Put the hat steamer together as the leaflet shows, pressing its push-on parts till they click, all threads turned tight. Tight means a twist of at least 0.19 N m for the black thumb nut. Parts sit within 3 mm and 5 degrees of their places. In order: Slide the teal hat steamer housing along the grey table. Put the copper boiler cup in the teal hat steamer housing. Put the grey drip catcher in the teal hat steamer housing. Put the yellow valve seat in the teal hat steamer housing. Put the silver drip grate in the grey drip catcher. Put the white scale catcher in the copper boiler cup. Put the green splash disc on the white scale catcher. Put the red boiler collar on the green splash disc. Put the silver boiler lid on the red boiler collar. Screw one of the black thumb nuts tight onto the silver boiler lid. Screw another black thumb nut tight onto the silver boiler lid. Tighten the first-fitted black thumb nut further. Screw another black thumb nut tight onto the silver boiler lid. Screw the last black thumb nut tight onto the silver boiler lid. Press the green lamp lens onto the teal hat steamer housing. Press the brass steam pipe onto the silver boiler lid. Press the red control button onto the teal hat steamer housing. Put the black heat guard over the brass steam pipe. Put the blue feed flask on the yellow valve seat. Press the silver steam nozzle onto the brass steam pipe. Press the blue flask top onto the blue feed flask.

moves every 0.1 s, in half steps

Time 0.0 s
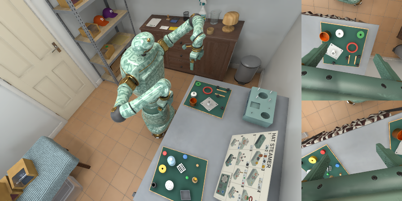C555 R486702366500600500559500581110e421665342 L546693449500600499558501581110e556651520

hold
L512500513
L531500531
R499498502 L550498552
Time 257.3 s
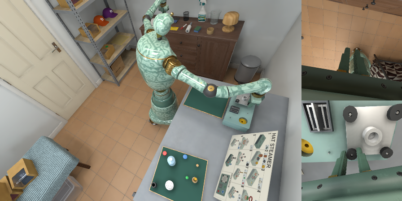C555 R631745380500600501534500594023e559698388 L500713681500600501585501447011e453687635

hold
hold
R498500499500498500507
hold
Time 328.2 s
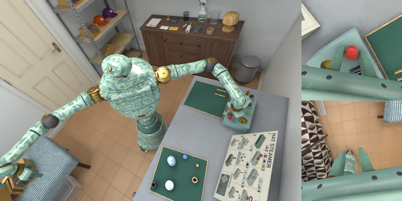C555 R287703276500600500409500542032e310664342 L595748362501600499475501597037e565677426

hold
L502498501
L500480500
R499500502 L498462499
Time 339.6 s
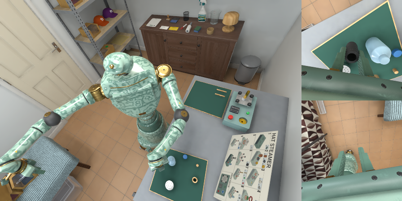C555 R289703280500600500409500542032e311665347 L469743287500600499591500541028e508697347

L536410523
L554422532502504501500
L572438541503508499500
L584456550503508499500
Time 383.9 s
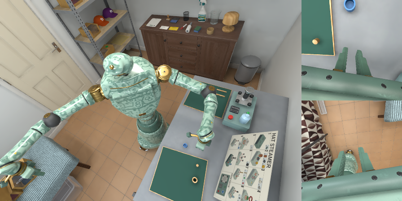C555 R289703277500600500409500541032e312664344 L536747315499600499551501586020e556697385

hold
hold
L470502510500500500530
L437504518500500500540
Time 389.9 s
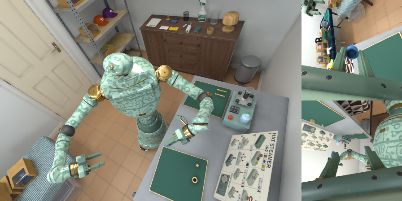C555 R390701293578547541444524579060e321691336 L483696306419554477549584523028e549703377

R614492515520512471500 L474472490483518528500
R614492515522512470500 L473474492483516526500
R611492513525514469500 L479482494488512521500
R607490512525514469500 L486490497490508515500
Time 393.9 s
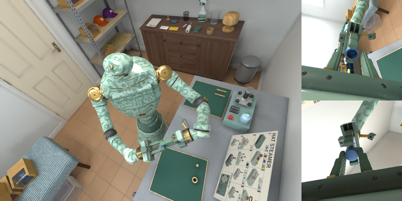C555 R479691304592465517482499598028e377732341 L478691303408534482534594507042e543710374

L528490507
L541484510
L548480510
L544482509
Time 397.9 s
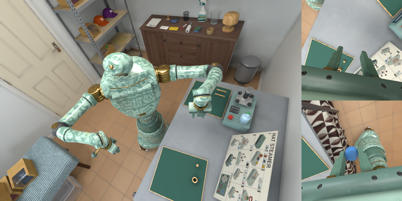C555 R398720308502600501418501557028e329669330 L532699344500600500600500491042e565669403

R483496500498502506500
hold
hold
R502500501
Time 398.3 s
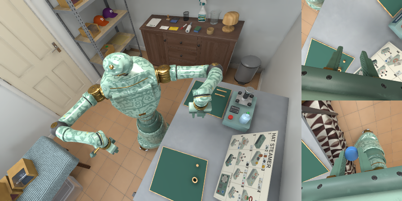C555 R397720308500600500418500557028e328668330 L532699344500600500600500491042e565669403

B500500505
B500501514
B500501524
B499502534
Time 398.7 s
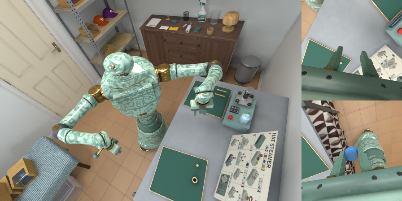C555 R403720307501600500415500553028e332668326 L536699350500600500600500496042e565669409

B499502543
B499502551
L499498502 B499503559
B499503565
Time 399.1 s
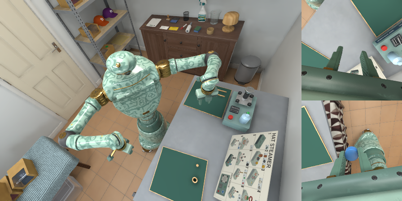C555 R423720305501600500408500538028e348668314 L547698370500600500599500513042e566669431

B499503570
B498503574
B498504577
B499504578
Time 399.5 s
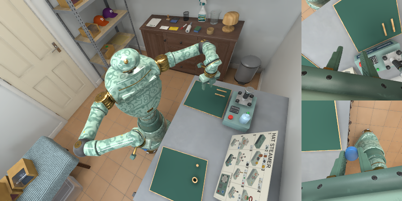C555 R451720309500600500401500516028e375668300 L557698400500600500594500535042e562669463

B499504579
B498504579
B498504577
B499503572
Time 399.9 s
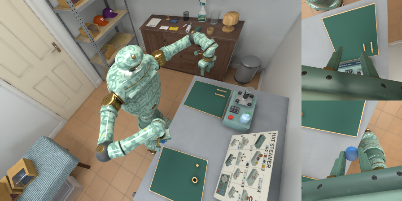C555 R478720319500600500400500492028e407668292 L559698433500600500583500556042e549669495

B499503567
B499503562
B499502555
B499502547
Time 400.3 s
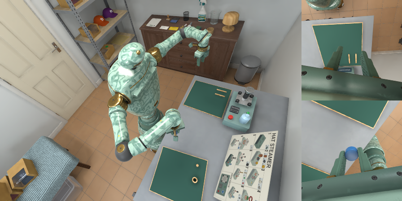C555 R497720331500600500403500474028e433668292 L556699457500600500571500570042e534669518

B499502538
B500502529
B500501519
B500500509
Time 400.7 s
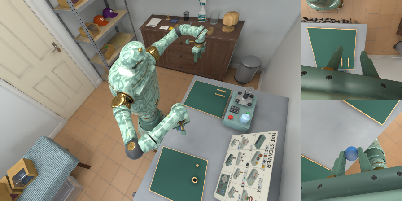C555 R504720337500600500406500467028e446668293 L554699468500600500565500576042e525669528

B500500506
B500501511
B500501521
B501501531
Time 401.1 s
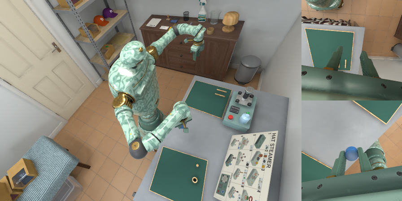C555 R508720340500600501407501463028e451668294 L552698473500600500562500579042e521669532

B501501540
B502502549
B502503557
B502503564
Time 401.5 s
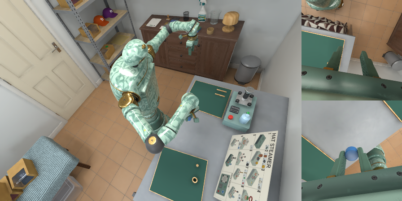C555 R522720354500600501414500449028e471668299 L544698492500600500549500587042e506669544

B502503569
B502503573
B502503576
B502503579
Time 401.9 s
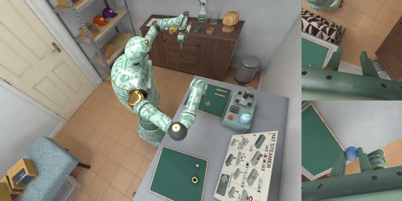C555 R537720378500600501428500430028e499668312 L527698517500600500528500596042e479669559

B502503580
B502503578
B502503577
B502503574
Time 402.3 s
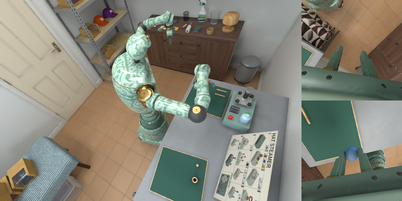C555 R547720406500600500447500415028e526668333 L504698539500600500504500600042e447669568

B502503569
B502503563
B501503556
B501502549
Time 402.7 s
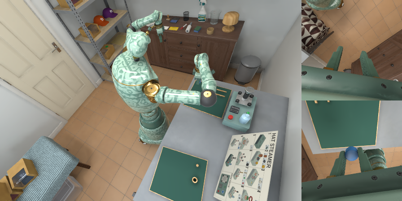C555 R550720429500600500463500407028e543668354 L483699552500600500485500599042e420669570

B501501540
B501501531
B501501521
B501501511
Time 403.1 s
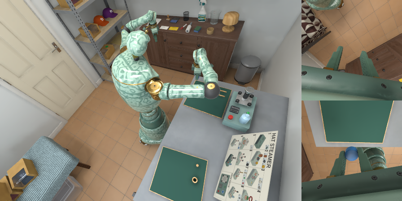C555 R550720439500600500471500404028e550668366 L472698556500600500477500597042e407669568

hold
hold
hold
hold
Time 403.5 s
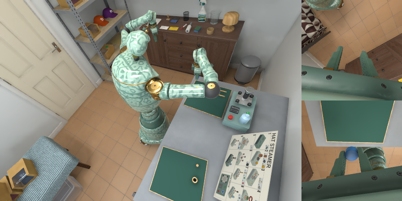C555 R550720439500600501472500404028e551668367 L472698556500600500477500597042e406669568

hold
R517498474500508500500
R535498443500518500500
R549500420500526500500
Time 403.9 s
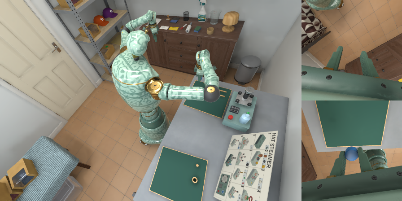C555 R555719431500600501463501407028e549668361 L472698556500600500477500597042e406669568

R556500412500530500500
R558498411498532499500
R559498409498534499500
R559498409498536499500
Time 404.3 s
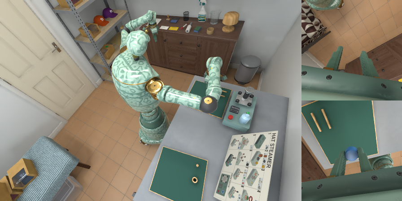C555 R568719412499600501441500419028e542670346 L472698556500600500477500597042e406669568

R559498409498536499500
R559498409499532497500
R559498409499528497500
R559498409498526499500
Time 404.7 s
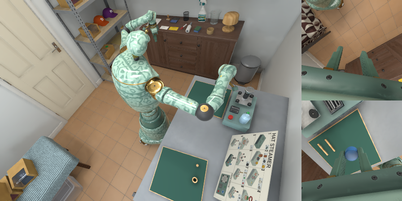C555 R581719392500600501424500435028e536671336 L472698556500600500477500597042e406669568

R559500409498524499500
R559500409498524499500
R559498409498526499500
R559498409499528497500
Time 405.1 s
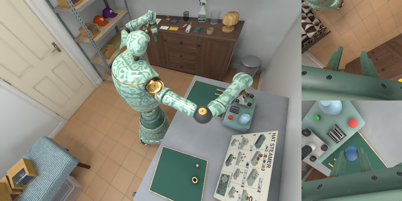C555 R593719372499600501413500451028e533672333 L472698556500600500477500597042e406669568

R559498409499530497500
R558498411498530499500
R556500417498528499500e518490520
R546508432498522499500e517492522
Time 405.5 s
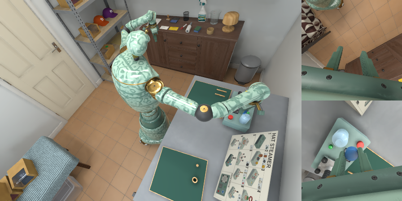C555 R605720353499600501404499471028e535671335 L472698556500600500477500597042e406669568

R534518451499516497500
R520532476499508497500
R507540492
R502526501
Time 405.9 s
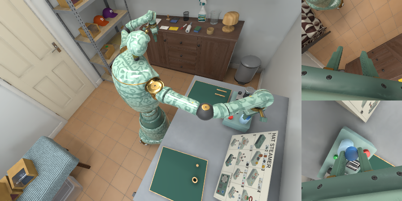C555 R609727348500600500403500476028e537673338 L472698556500600500477500597042e406669568

R499508502
R499500502500500500500
hold
R500496500
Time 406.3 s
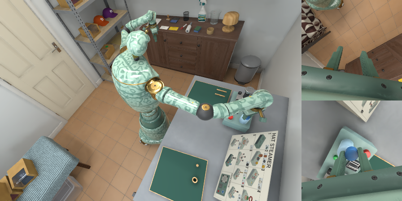C555 R609727348500600500403500477028e537673338 L472698556500600500477500597042e406669568

R503486503
R505476509
R513486520
R521504530
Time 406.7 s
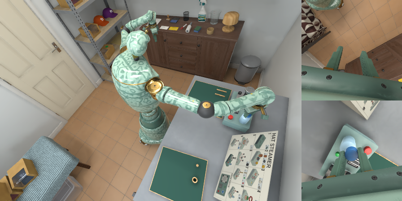C555 R611724351500600500403500476028e539672340 L472698556500600500477500597042e406669568

R518518524
R512520513
R503512503
R499504502
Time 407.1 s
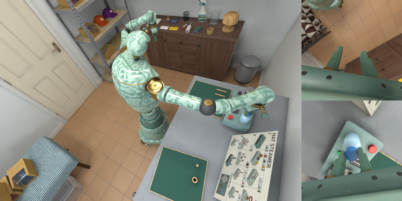C555 R613728354500600500403500477028e542673344 L472698556500600500477500597042e406669568

hold
hold
R498502499
R498504499
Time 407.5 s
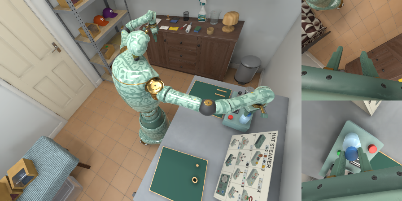C555 R613728354500600500403500476028e542674344 L472698556500600500477500597042e406669568

R498506499
R500506500
R500508500
R500508500
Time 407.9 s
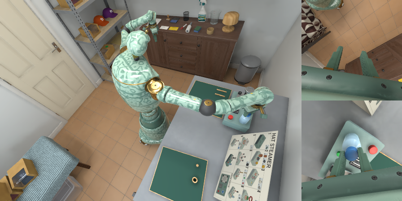C555 R613730354500600500403500476028e542674344 L472698556500600500477500597042e406669568

R498504499
hold
hold
hold
R500508500
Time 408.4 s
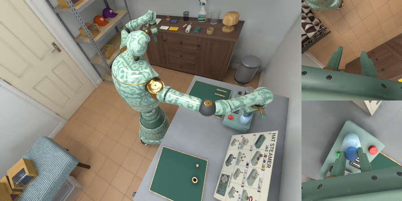C555 R613731354500600500403500476028e542675344 L472698556500600500477500597042e406669568

R500518500
R500520500
R500516500
R498518499
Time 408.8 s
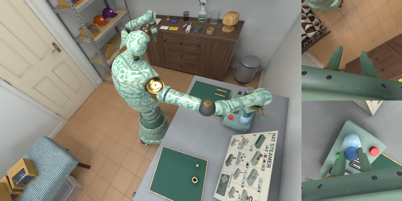C555 R613733354501600500403501477028e542676344 L472698556500600500477500597042e406669568

R499522497
hold
hold
R501512498
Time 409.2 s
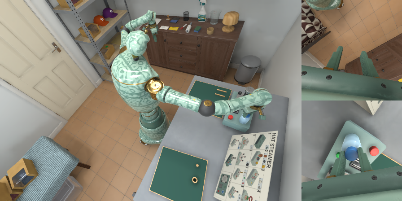C555 R613733354501600500403501477028e542676344 L472699556500600500477500597042e406669568

R499504497
R499496497
R499490497
R498488499
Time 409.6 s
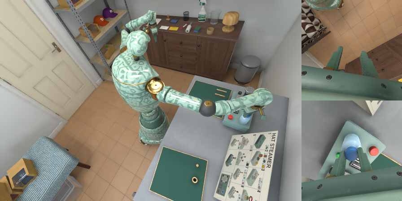C555 R613732354500600500403500476028e542675344 L472698556500600500477500597042e406669568

hold
hold
hold
R500502500
R500506500
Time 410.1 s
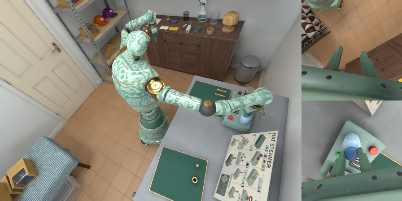C555 R613732354500600500403500476028e542675344 L472698556500600500477500597042e406669568

R498508499
R498506499500500500510
R498502499500500500509
hold
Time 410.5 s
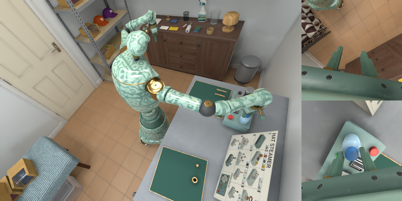C555 R613733354500600500403500477037e541676344 L472698556500600500477500597042e406669568

R500500500
R500496500
R498476499
R495452502500500500540
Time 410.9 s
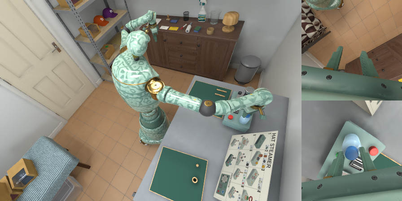C555 R613731354500600500403500476037e541675344 L472698556500600500477500597042e406669568

R480430507500500500540
R462416515500500500540
R450412519500500500533
R447414520
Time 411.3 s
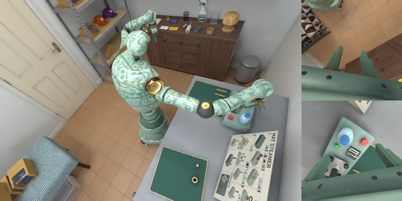C555 R606714357501600500403501476110e537669338 L472698556500600500477500597042e406669568

R457430517
R469452514499500502500
R484476507
R495492502
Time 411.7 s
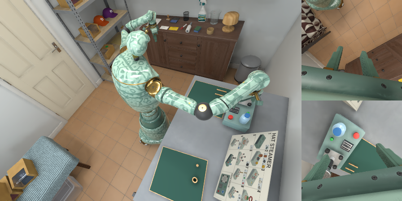C555 R600703360501600500403501477110e534666335 L472698556500600500477500597042e406669568

hold
hold
hold
hold
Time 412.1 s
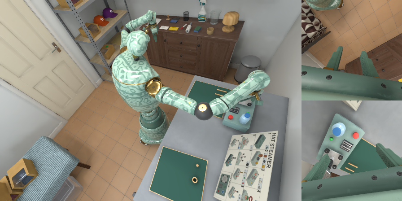C555 R599703360500600500403500477110e534666335 L472698556500600500477500597042e406669568

hold
hold
hold
hold
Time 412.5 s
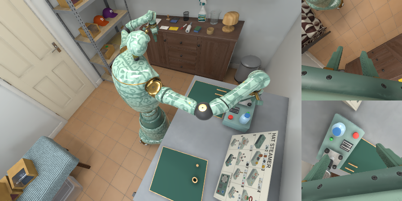C555 R599703360500600500403500477110e534666335 L472698556500600500477500597042e406669568

done
